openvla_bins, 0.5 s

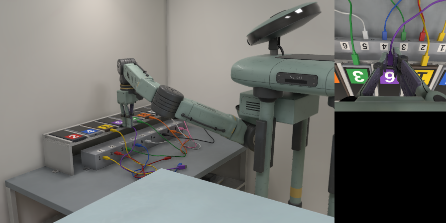R -168 49 1610, 1 97 24, -60 20 -78, 12. Base. Camera 570, -2 -97 -23

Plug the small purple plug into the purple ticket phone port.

128 128 127 128 128 128 47 128 128 128
